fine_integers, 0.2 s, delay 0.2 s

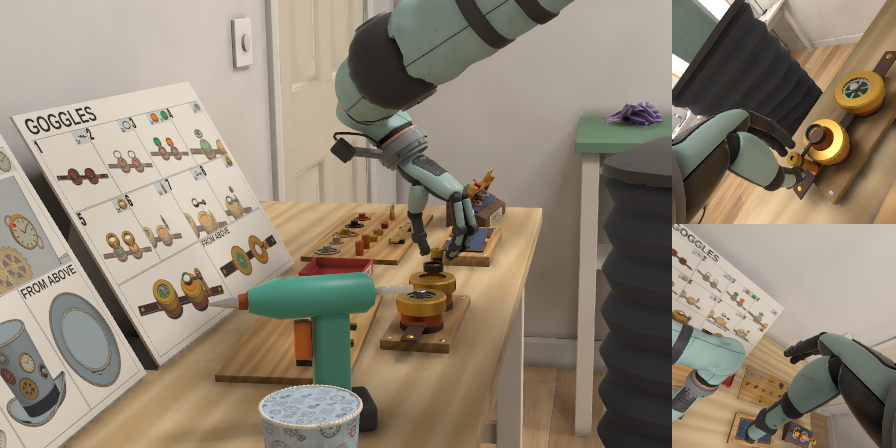R 405 0 406, 0 0 -100, 100 0 0, 81, tips 13 -10 103, 18 89 104, 3 90 105. L 374 63 75, 0 0 -100, 99 12 0, 23, tips 13 -21 104, 20 -57 105, 6 -57 105. Camera -214 1082 374, 57 -79 -22, -81 -58 -3
40512,7,40629,-22198,-22214,-33,8060,1259,-1034,10330,1783,8897,10428,338,8962,10529,37413,6292,7531,-20783,-23545,-77,2263,1297,-2141,10450,2033,-5659,10527,573,-5670,10522

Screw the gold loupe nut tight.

40493,98,40640,-22212,-22222,-16,8060,1258,-1031,10331,1784,8896,10429,337,8961,10529,37467,6457,7678,-9906,-29827,-11,1713,1299,-2605,10380,1983,-5412,10476,523,-5432,10471
